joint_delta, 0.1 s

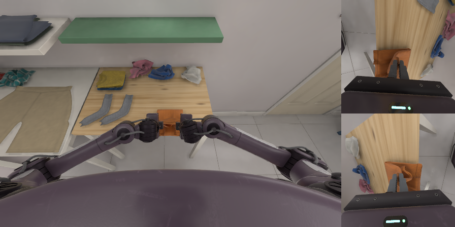R joints 26 38 -61 121 -42 -77 21, 427 -64 94, 59 4 -81, -81 3 -59, 6. L joints 19 40 -56 123 -26 -77 3, 430 74 95, 59 -4 -81, 81 4 59, 6. Torso joints 783. Base. Head 0 58. Camera 123 0 679, 53 0 -85, 0 -100 0

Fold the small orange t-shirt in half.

R637548281501675520498501 L650554272493643525534501 T501 B500500500
